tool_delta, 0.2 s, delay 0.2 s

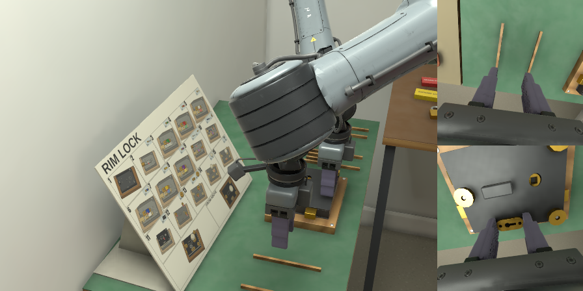R 236 760 1079, 0 100 0, 31 0 95, 40. L 107 696 836, 0 100 0, 31 0 95, 40. Base. Camera 826, -1 52 86, 100 2 0

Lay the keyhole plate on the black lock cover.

R501501505500500500461 L500500500 B500500500
